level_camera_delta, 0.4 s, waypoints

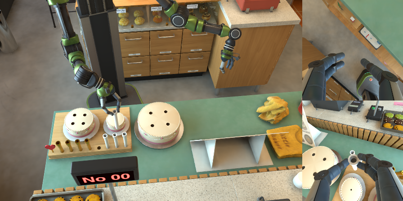R -194 1101 828, 37 70 -61, -85 -1 -52, 16, tips 0 -15 145, 12 20 147, -12 16 146. L 476 1240 1268, 15 98 -9, -71 4 -71, 38, tips 0 28 146, 12 -27 147, -12 -27 147. Base. Camera 2169, -1 78 63, 100 1 0

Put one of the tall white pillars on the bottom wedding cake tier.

R661496511500491500485t500507498i500492498m500495499 L500500500500500500501t500500500i500499500m500499500 B500500500
